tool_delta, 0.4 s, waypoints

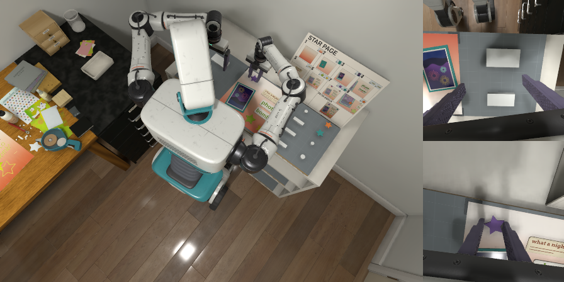R 246 1120 742, -1 100 0, 80 0 -60, 41. L 17 1000 750, 0 100 0, -87 0 49, 128. Base. Camera 1152, 1 95 32, 100 -1 0

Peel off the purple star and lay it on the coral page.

R500500500500500500515 L500500500 B500500500
